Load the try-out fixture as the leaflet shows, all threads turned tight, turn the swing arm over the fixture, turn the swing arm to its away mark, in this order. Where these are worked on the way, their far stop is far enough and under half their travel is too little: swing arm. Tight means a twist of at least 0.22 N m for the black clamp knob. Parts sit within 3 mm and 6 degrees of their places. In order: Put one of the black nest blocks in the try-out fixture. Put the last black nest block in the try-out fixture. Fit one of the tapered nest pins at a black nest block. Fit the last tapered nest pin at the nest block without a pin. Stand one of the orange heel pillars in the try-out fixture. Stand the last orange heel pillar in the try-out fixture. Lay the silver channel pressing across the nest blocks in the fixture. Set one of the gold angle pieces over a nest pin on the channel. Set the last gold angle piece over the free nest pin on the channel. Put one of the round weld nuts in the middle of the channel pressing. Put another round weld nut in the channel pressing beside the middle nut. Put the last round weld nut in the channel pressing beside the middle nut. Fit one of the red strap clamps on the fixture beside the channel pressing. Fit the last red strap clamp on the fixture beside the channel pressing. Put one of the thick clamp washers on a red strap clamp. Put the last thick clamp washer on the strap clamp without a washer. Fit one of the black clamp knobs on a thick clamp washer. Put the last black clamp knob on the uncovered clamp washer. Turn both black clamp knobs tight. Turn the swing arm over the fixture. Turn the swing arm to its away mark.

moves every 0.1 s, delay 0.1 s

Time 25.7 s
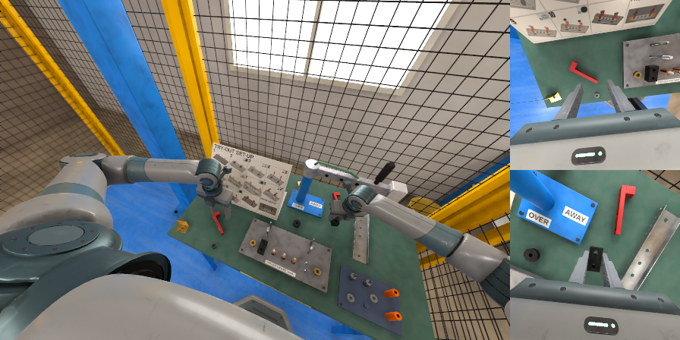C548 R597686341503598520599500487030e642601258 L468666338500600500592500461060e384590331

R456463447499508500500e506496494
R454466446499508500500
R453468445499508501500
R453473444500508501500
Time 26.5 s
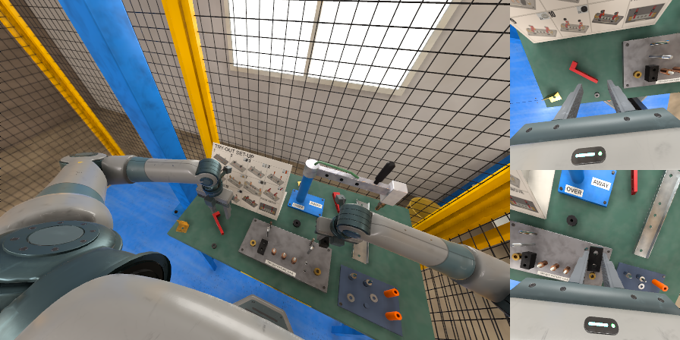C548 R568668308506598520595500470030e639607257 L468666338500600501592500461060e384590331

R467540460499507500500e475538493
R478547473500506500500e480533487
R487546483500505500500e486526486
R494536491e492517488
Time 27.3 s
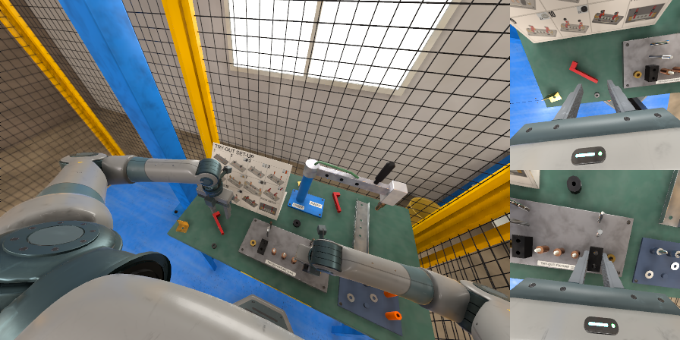C548 R557688295508598518591500460030e631621252 L469666338500600501592500461060e385590331

R500501499
hold
hold
R500503499501500499500
R500506499502500499500
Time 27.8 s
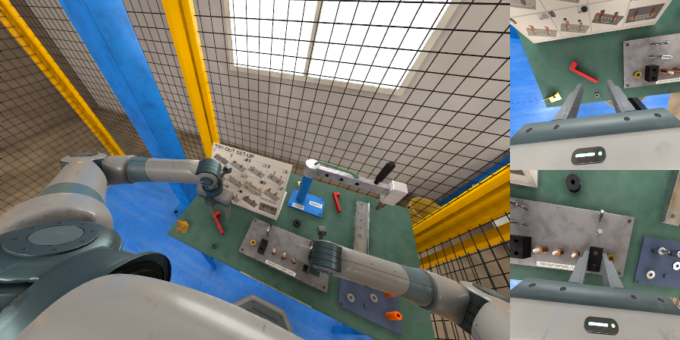C548 R557688295508598518591500459030e630622252 L469666338500600501592500461060e385590331

R500509498
R500511498
R500513498
R500514499
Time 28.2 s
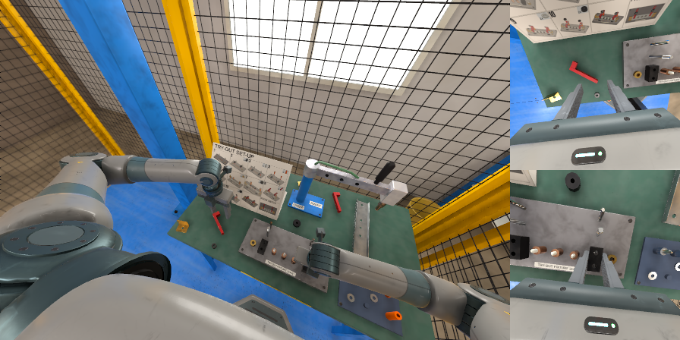C548 R557691295509598519591500459030e630623250 L469666338500600501592500461060e385590331

R500511499
R500508499
hold
hold
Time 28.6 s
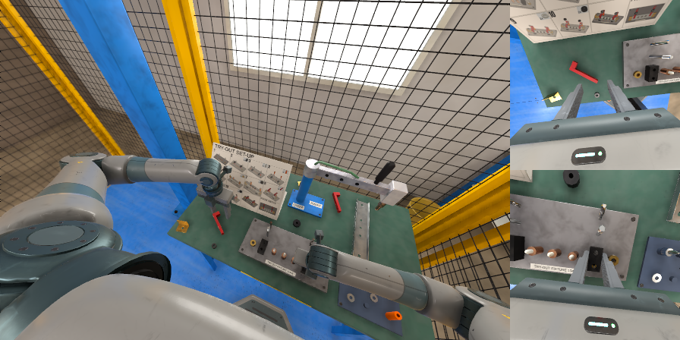C548 R557694295509598519591500459030e629624250 L469666338500600501592500461060e385590331

hold
R501503499500500500510
hold
R501502499
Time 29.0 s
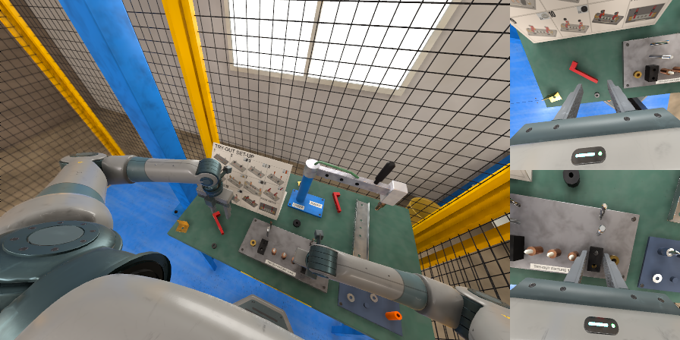C547 R557695295509598519591500460040e629624250 L469666338500600501592500461060e385590331

hold
R500499498
R500492498
R501484498
R506473498499500501500e510485507
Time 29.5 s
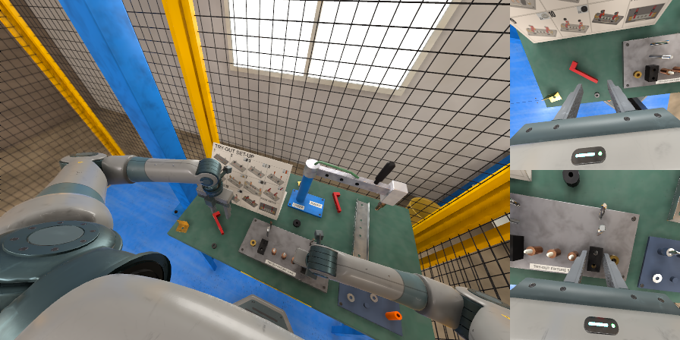C547 R557694295509598519591500460040e629624250 L469666338500600501592500461060e385590331

R515467496498500501500e518478505
R533469492496500502500e532469493
R550475488494500503503e544461478
R564485485492500503500
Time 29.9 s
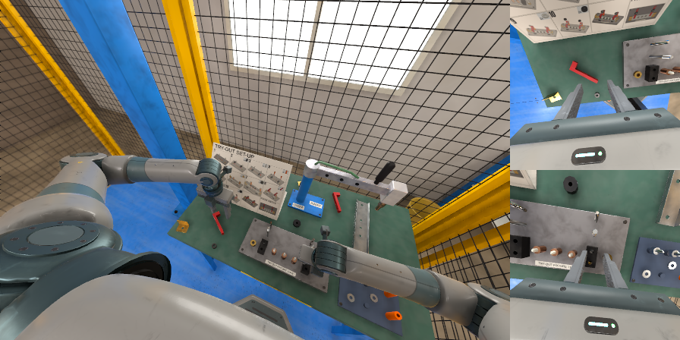C548 R563684294508598517591500460040e638616248 L469666338500600500592500461060e385590331

R570491484491500504500
R571498483491500504500
R569501485492500504500
R561504486493500503500
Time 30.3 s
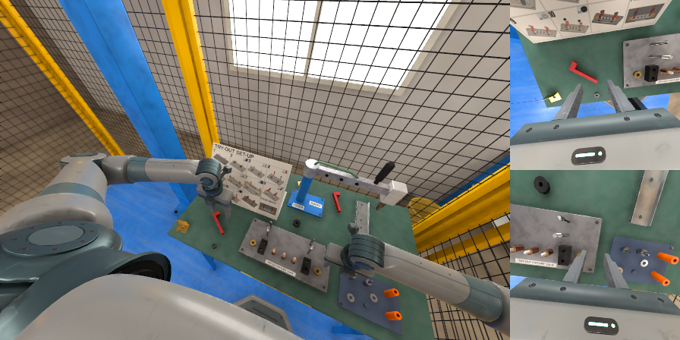C547 R584681289503600507592500460043e652603234 L468666338500600501592500461060e384590331

R550505489495500502500
R535507492496500501500
R523507494
R512506496498500501500
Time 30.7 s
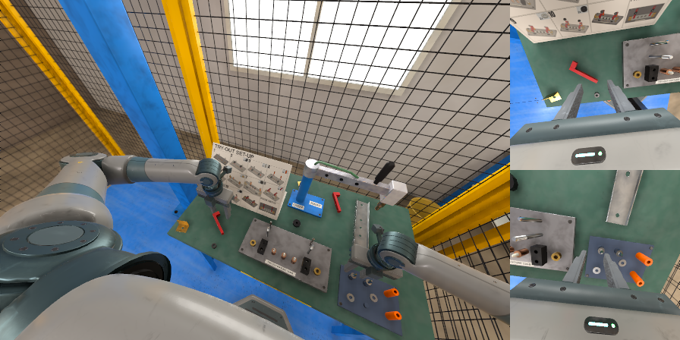C547 R599683286501600501592500460043e657597226 L468666338500600501592500461060e384590331

hold
hold
hold
R500501499
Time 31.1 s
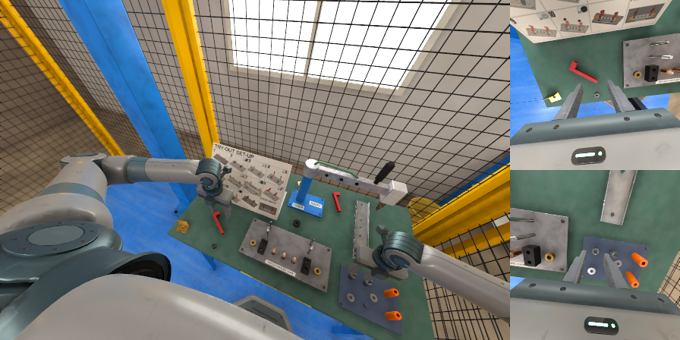C547 R601684285500600500592500460043e657596225 L469666338500600501592500461060e384590331

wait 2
R500504499e501497503
R500507499
R501514499
R501521499
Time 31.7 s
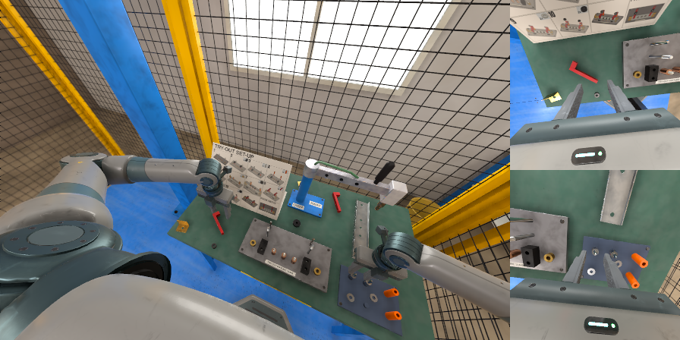C547 R602686285500600500592500460043e657596225 L469666338500600501592500461060e384590331

R501527499
R500528499
R500524499
R500518498
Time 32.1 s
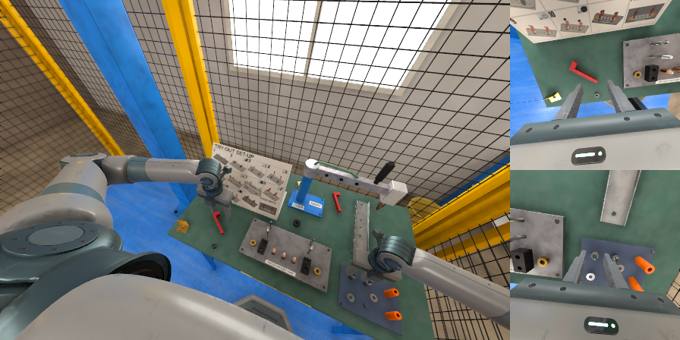C547 R602694285500600500592500460043e655600225 L469666338500600501592500461060e384590331

R500511499
R500506499
hold
hold
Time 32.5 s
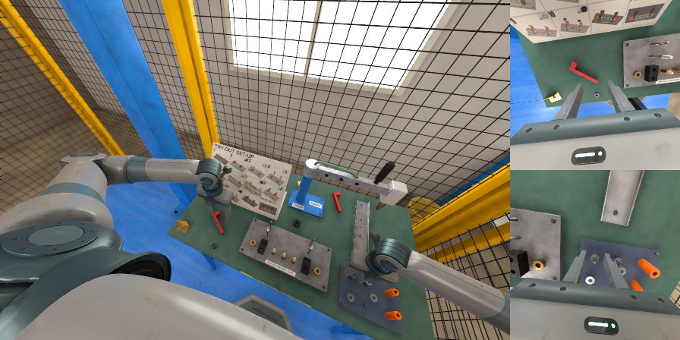C547 R602696285500600500592500460043e655601225 L469666338500600501592500461060e384590331

R500501499500500499460
R500501499500500499460
R499501499500500500466
hold
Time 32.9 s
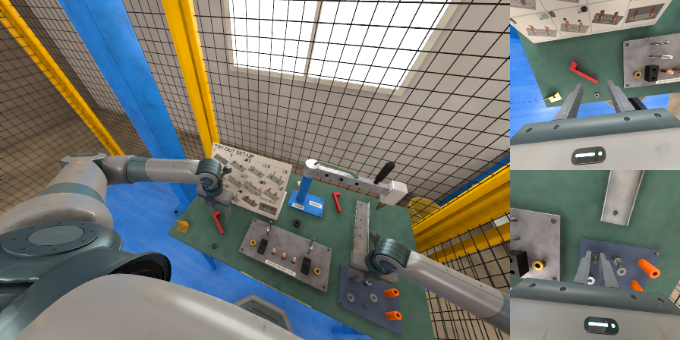C547 R602696285501600500592499460019e655601225 L469666338500600501592500461060e384590331

hold
hold
R500493499
R498483499
R491469502
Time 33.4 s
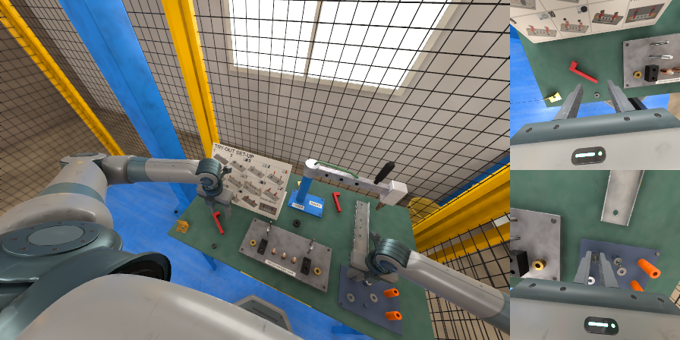C547 R602696285500600500592500460019e655601225 L468666338500600501592500461060e384590331

R481460505
R465460511e494497531
R449466516e485506545
R437476520e475516556
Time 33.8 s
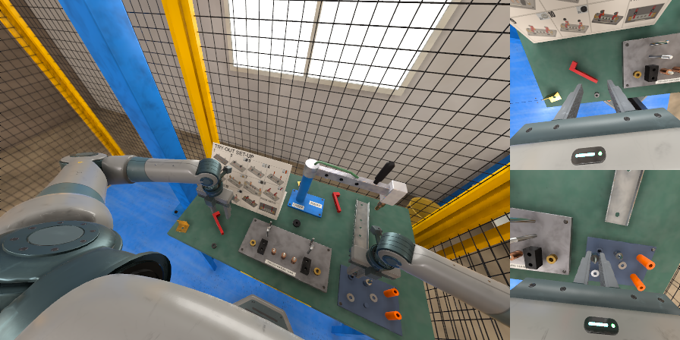C547 R595684288500600500592500460019e654600232 L468666339500600501592500461060e384590332

R431484521e466522561
R428491522e459525562
R428495522e454525560
R427498522e449524558
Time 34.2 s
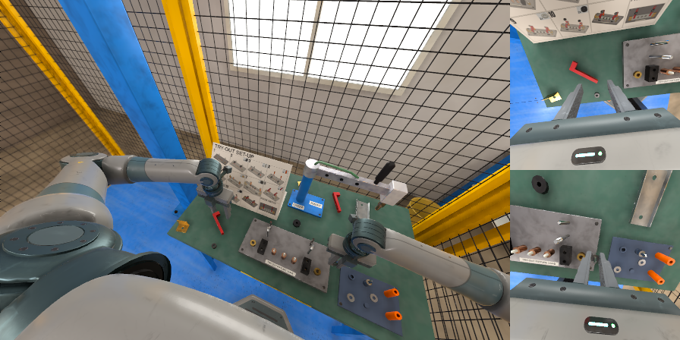C548 R574679294500600500592500460019e643607250 L469666338500600500592500461060e384590331

R427499522e445522556
R427500522e442520553
R428500522501500500500e440518550
R428501522e437515547
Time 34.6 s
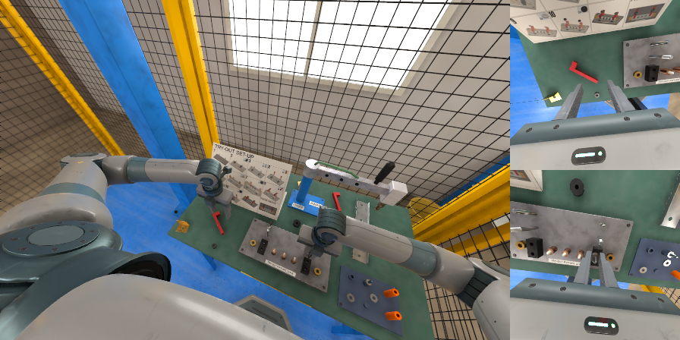C548 R551678302501600500592499460019e625615268 L469666338500600501592500461060e385591331

R428501522e435513543
R428502522e434510539
R428504521e433508535
R430507521e433506530
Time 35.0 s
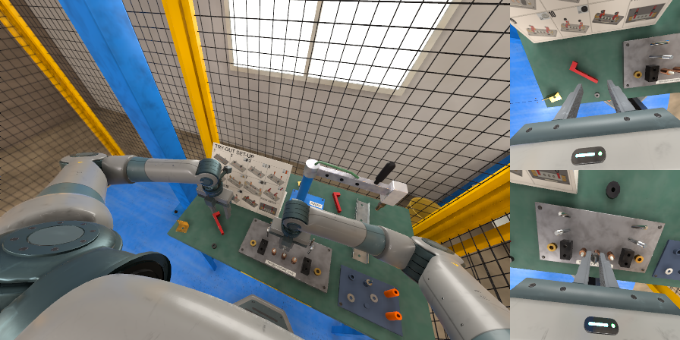C548 R529679309501600500592499460019e605618281 L469666338500600501592500461060e385590331

R434510520e436505525
R444514517e445505518
R455518513e456505511
R471518508
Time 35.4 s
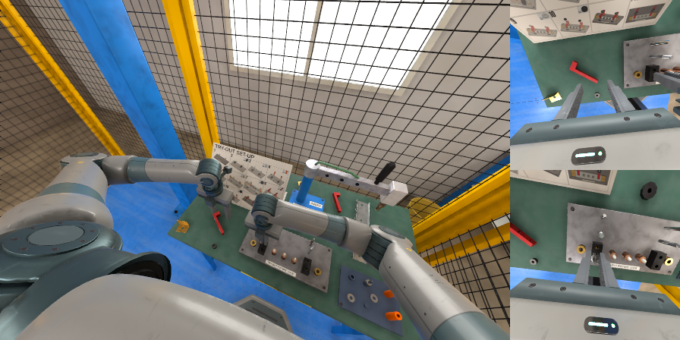C548 R509682316501600500592499460019e586620287 L469666338500600501592500461060e385591331

R484515504
R494510501
R497506500
hold
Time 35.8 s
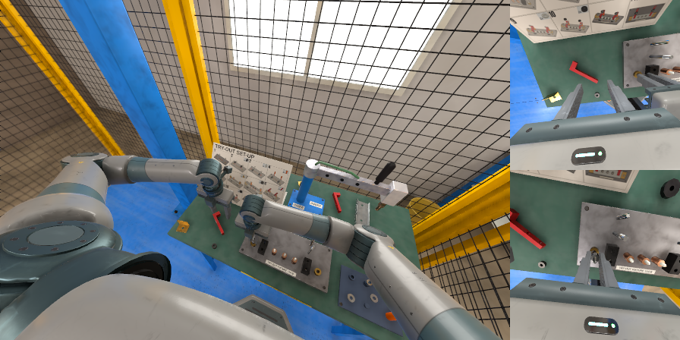C548 R503687318501600500592500460019e582622287 L469666338500600501592500461060e385591331

hold
hold
hold
hold
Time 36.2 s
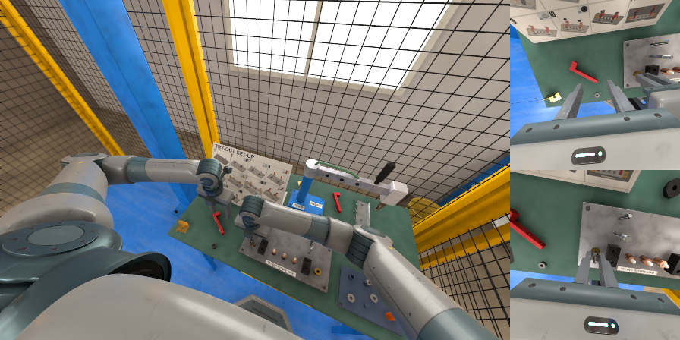C548 R503687318500600500592500460019e582622287 L469666338500600501592500461060e385591331

hold
hold
R501500498
hold
hold
R501500499
hold
R501500499
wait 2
R501503499
R501507499
R501511499
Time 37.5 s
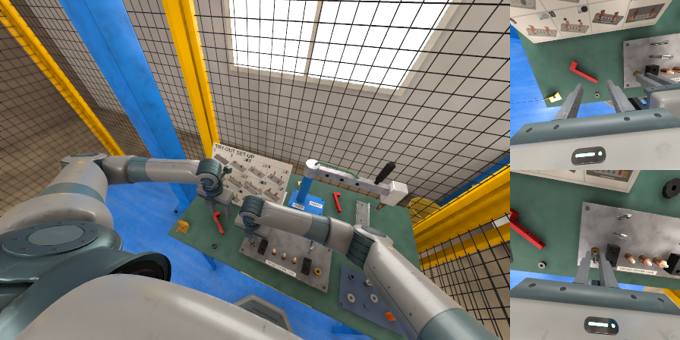C548 R503687318500600500592500460019e582622287 L469666338500600501592500461060e385591331

R501512499
R501513499
R500513498
R501512499
